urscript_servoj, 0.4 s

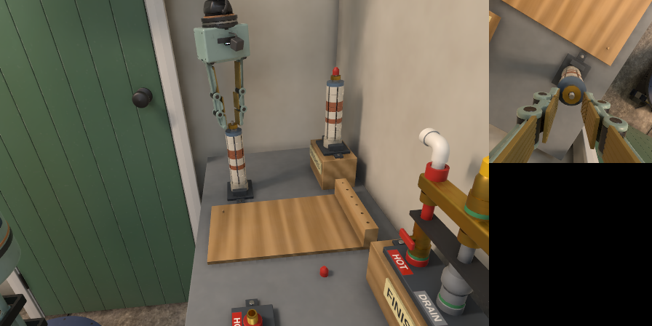R joints -21 41 110 0 29 89, 712 265 242, 0 0 -100, -92 -38 0, 36. Torso joints 220. Base. Camera 737 -580 534, 0 89 -46, 100 -5 -9
servoj([-0.3704, 0.7182, 1.9119, -0.0003, 0.5099, 1.5506])
rq_move(203)
set_torso([0.220])
set_base([0.000, 0.000, 0.0000])

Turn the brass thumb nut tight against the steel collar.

servoj([-0.3664, 0.7114, 1.9285, 0.0025, 0.4985, 0.9099])
set_base([0.000, 0.000, 0.0001])
